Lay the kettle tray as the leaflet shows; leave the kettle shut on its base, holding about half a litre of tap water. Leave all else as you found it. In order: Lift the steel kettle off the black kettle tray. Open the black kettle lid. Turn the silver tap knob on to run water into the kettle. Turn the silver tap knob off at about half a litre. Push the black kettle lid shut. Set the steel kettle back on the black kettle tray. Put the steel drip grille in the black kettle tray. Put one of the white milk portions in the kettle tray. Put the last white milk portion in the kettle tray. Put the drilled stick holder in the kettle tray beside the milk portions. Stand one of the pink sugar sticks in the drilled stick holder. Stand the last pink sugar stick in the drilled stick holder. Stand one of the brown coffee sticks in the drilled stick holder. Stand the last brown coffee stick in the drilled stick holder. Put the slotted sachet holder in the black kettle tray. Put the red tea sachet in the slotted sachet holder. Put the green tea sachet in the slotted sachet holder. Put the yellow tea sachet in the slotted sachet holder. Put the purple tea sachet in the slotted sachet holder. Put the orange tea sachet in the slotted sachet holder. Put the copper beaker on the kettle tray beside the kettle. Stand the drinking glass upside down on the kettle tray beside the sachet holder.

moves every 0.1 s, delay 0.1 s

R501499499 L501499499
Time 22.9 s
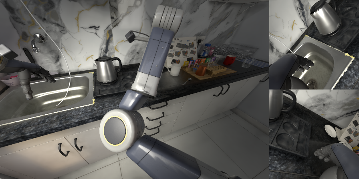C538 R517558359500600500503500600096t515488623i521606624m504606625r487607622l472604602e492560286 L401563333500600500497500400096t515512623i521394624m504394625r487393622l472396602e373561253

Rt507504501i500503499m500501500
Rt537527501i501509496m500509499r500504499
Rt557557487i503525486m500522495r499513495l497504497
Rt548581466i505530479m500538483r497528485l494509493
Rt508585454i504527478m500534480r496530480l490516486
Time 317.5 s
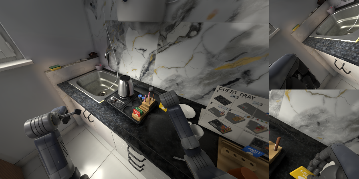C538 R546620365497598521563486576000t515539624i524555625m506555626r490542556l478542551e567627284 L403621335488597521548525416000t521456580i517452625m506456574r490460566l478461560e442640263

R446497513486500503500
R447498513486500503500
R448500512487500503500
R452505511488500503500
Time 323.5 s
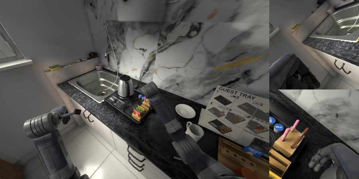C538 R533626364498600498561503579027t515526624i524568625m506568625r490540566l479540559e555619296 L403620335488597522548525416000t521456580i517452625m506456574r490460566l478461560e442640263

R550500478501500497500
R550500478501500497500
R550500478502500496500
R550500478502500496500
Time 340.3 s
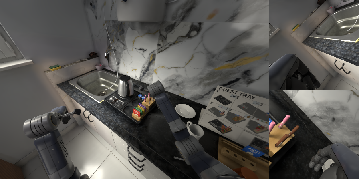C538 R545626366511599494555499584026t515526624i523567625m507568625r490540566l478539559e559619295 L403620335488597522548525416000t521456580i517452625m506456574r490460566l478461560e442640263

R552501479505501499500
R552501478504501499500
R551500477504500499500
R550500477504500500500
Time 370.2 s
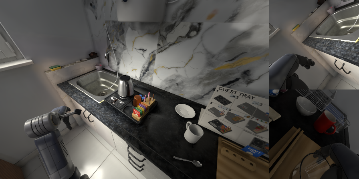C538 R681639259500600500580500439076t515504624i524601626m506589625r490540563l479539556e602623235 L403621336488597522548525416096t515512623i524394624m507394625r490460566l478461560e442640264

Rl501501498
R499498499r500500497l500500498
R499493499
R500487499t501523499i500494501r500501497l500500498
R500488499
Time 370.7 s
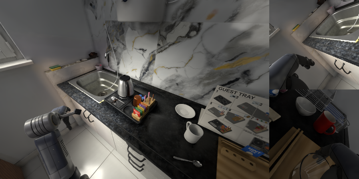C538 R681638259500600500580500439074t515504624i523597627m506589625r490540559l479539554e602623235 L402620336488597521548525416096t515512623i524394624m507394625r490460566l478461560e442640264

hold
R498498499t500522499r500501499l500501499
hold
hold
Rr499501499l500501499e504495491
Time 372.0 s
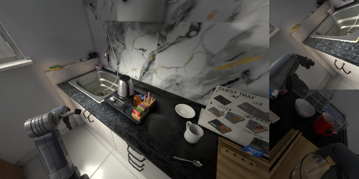C538 R681636259500600500580500439073t515505624i524597626m506589625r490542556l478542551e609611220 L402620336488597521548525416096t515512623i524394624m507394625r490460566l478461560e442640264

hold
hold
R498498500 Li500502501m500501500
R490497503504496499500e491514502 Lt500496501i500508501m500506500
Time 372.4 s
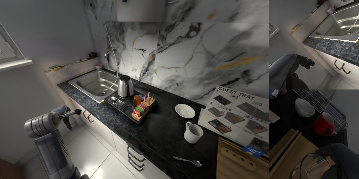C538 R681636259500600500579500439073t515505624i524597626m506589625r490542556l478542551e610608218 L402621336488597522548525416096t515512623i524394624m507394625r490460566l478461560e442640264

R481496507507493498500e480530506 L499499499i500506501
R473495509510490498500e470539511 Lt500495501i500503500m500506500
R468493511512487498500e465540514 Lt499494500i500497498m500505500
R466493511513486497500e463536515 Li500496498
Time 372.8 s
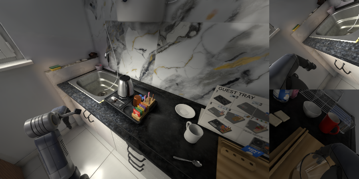C538 R673635263501599512586505450073t515505624i524597626m506589625r490542556l478542551e602619220 L402620336488597522548525416089t516507624i523405627m506401625r490460566l478461560e442640264

R466493511513486497500e464531514
R467494512513487497500e465525514 Li501496498
R467494512513487497500e466521514 Li501496498
R466494513513486497500e466519516 Lt500496501i500493498m500502500r500500499
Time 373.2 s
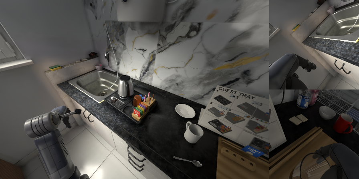C538 R658632269502595531595508470073t515505624i524597626m506589625r490542556l478542551e586632227 L403620336488597521548525416083t515503624i523405627m506403625r490460566l478461560e442640264

R466494512513486498500e466516517 Lt501500500i500494498m500501500
R467494513513486498500e466513518 Lt500501500i500497498
R467494512513486497500e467510517 Lt500502500i501498499
R467495512513486497500e467509515 Li501497498m500499500
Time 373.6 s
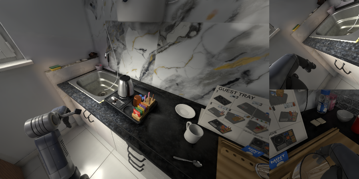C538 R644630275497587549599508492073t515505624i524597626m506589625r490542556l478542551e571640234 L403620336488597522548525416083t515502624i523404627m506404625r490460566l478461560e442640264

R467495513513486498500e468506513 L500499499
R467495513513486498500e469504511 L505499498502503497500i500496498
R468495513513486498500e469502509 L513499498504506494500t500497500i500493498m500501500
R468495513513486498500e470501506 L519498497506509491500t500489501i500497499m500505500r500500499l500499498
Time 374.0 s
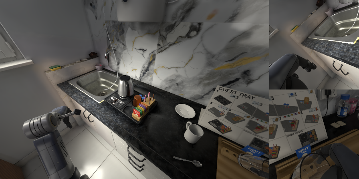C538 R629627282488577563599503514073t514505624i524597626m506589625r490542556l478542551e556642240 L405620335491597524546525415083t515503625i523405627m506404625r490460566l478461560e442640263

R467495513513486498500 L523496497507511489500t501481501i500502500m500510500r500500497l501500497
R467495513513486498500 L524496497507511488500t501482501i500505501m500509500l501499497
R467495514513486499500 L524496498507511487500t500511499i500499498m500495500r500500502l500500502
R466495515513485499500e475497498 L525496498507512487500i501494497r500500502l500500502
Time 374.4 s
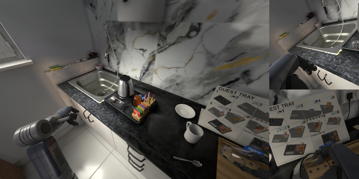C538 R614625289476564573594495535073t514505624i524597626m506589625r490542556l478542551e543642242 L416619335511594533537527411058t516485626i523410628m506413625r490460563l479461557e443641260

R466494515513485499500 L525496498508512488500r500500502
R466495515513485500500t502522499i499495501m500485498r500501499 L525497498508511488500t500505499r500500501l501500501
R466495515513486500500 L526497498507511488500m500499500
R465495516512485500500 L526497498507512488500
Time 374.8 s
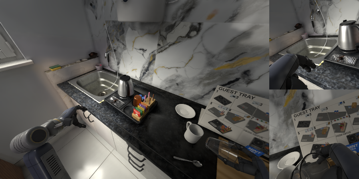C538 R599622296460550577584486553073t514505624i524597626m506589625r490542556l478542551e533640241 L428617335534585539527531409083t515502624i524404625m506404625r490460566l479461559e445642254

R465495516512485500500 L525497499507512488500
R464494516512485501500 L525497499507512487500
R464494516512485501500 L526496499508512487500
R464495517512484501500 L526497498508511488500
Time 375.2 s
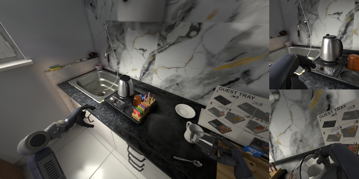C538 R582620303443537573570475567073t514505624i523597626m506589625r490543556l478542551e524638239 L440615335556573540516537409084t515503624i524403625m506404625r490460566l479461560e447643248

R465495517512485501500 L526497498508511488500
R465494518511485501500e494497494 L526497499507512488500
R463494518511484501500e497498494 L526498500507512488500
R463495518511484502500e501500493 L526498500507511488500
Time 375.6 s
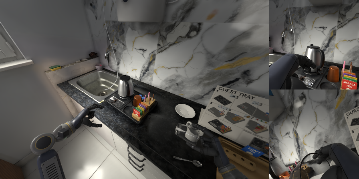C538 R566617311426524563554464576073t514505624i523597626m506589625r490543556l478542551e521636235 L452613335574557535508545411084t515503624i524403625m506404625r490460566l479461560e449643243

R463494518511484502500 L526497499507511488500
R463493518511485502500 L527497499508512488500
R462494518511485502500 L526498499508511487500
R462494519510485502500 L526498500507511487500
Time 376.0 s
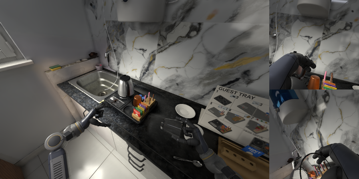C538 R548614319412513547536452580073t514505624i523597626m506589625r490543556l478542551e523636232 L464612335589538526502554416084t515503624i524403625m506404625r490460566l479461560e449643239

R463494519510484501500 L526497500507511488500
R463493519511484501500 L527497500508511488500
R462493519511485502500 L528497500507511488500
R462494519510485502500 L528498500507512488500
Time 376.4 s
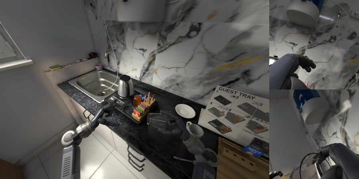C538 R531611327403505525517440578073t514505624i523597626m506589625r490543556l478542551e534640231 L476610335597518514499563423084t515503624i524403625m506404625r490460566l479461560e448643239

R463494518510485502500 L526498500507511489500
R469494516508488502500 L522498500506509491500
R477495512506491501500 L517498499505507493500
R488497506 L509498498503504496500
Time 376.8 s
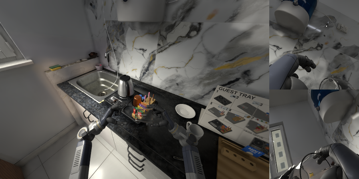C538 R516609333400500505503430572073t514505624i523597626m506589625r490543556l478542551e554643238 L487609335600502499498571429084t515503624i524403625m506404625r490460566l479461560e447643243

hold
R500498498501500501500t503522499i499496501
R500498498
L500500500
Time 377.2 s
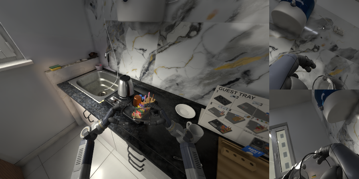C538 R514609334400500502502428570074t515505624i523598626m506589625r490543556l478542551e559642241 L488609334600500497498572431084t515503624i524403625m506404625r490460566l479461560e447643245

L501500500t500496500i500505500m500505500
Rt500522499 L507500500t500495500
L514499500499500500500t500495500i500505500m500505500
L519499499t500495500i500505500m500505500
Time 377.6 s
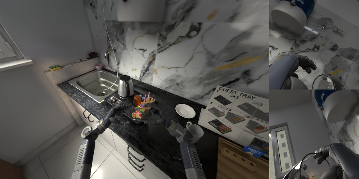C538 R514609334400500502502428570074t515505624i523598626m506589625r490543556l478542551e559642241 L490609335600500498498572430075t515498624i524408625m506408625r490460566l479461560e447643245

L520499499t500495500i500506500m500505500
L517500499t500495500i500506500m500505500
L512500498t500495500i500505500m500505500
L506499498t500496500i500505500m500505500
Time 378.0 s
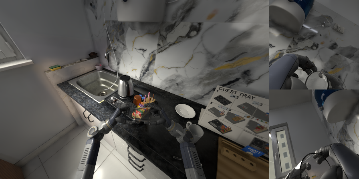C538 R514609334400500502502428570074t515505624i523598626m506589625r490543556l478542551e559642241 L498609335600500497498571430063t515493624i524415625m506414625r490460566l479461560e447643244

Lt500496500i500501500m500505500
Lt500496500i500502500m500501500
L500500499t500486499i499506500m500505499r500500498l500500498
Lt501478497i499511499m500509498r500500497l500500497
Lt501476497i499512499m500511498r500500497
Lt502475497i499514499m500512498r500500497l501499497
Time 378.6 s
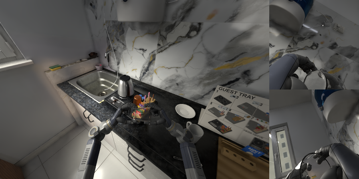C538 R514609334400500502502428570074t515505624i523598626m506589625r490543556l478542551e559642241 L499609335600500498498571430058t515490624i524416625m506417625r490460564l479461558e447643244

Lr500500497
Lm500512498r500500497l501499498
Lr500500497l500500498
hold
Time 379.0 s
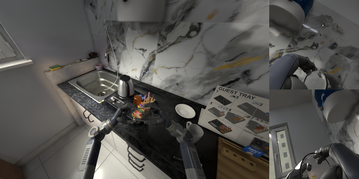C538 R514609334400500502502428570074t515505624i523598626m506589625r490543556l478542551e559642241 L499609335600500498498571430057t515490624i524417625m506418625r490460561l479460555e447643244

Ri501495501 Lr500499497l500500498
Rt500516500i500496501m500489499
Rt500506500i500499500m500496500
R501499499t500499500i499501500m500501500 L499499499r500499499l500499499
Rt500498500i499502500m500502500
Rt500497500i500503499m500503500 L497499499
Rt500497500m500504500 L486499499r499499499l500499499
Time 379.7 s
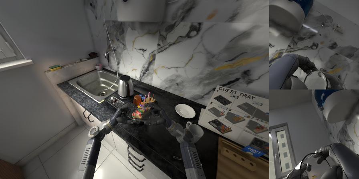C538 R514609334400500502502428570079t514502624i523601626m506591625r490543556l478542551e559642241 L499609335600500497498571430057t515490625i524418625m506418625r490458557l478459552e447643244

R501499498t501486499i501502499m500514500r500500503l500499504 L473499501500500501500
R506497495499501498500t501485498i501506498m500513500r500499503l500499503 L468499506501501505500
R512494491498502495500t501491499r500498507l501498506 L471499511501501510500
R514490486497503491500t500499500r500499503l501499503 L483499515501501514500
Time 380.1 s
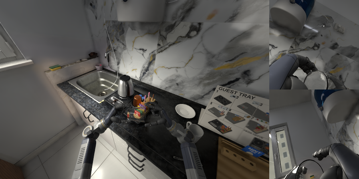C538 R516608334400501503502429570096t515489623i523600626m506603626r490542558l478541553e558642241 L489609336600504497495571430057t515490625i524418625m506418625r490457556l478458551e447643247

R514488483496504488500m501501500r500500502l500500503 L495499518502501517500
R513487481495505486500r500500502l500500502 L502498518502501519500
R513487482494505486500l501499502 L502498518502501519500
R513487482494505486500r500500502l501500501 L501498518502501518500
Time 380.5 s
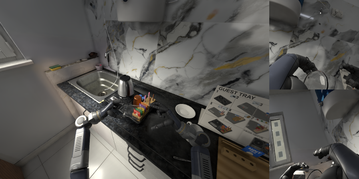C538 R522604327402518509495434575096t515488623i523604625m506606626r490541562l478540557e552643237 L485610344596528496477569432057t515490625i524418625m506418625r489457556l478458551e446641260

R513487482495504486500r500500502l501500501 L502499518502501518500
R512487482495504486500l500500501 L502499518502501518500
R511488483495505486500 L503499518502501518500
R510490486496504489500r500499501 L503499518502501518500
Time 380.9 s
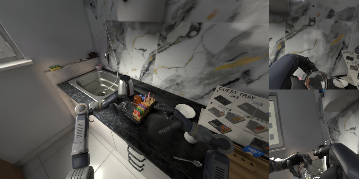C538 R528600320409539513487442581096t515488623i523604625m507606626r490541565l479539559e553643238 L486611352584553495457562434057t515490625i524418625m506418625r489457556l478458551e443637273

R507493489497503492500 L503499518502501518500
R503496494498501496500 L502499518502501518500
R500498497 L502499518502501519500
L503499518503501519500
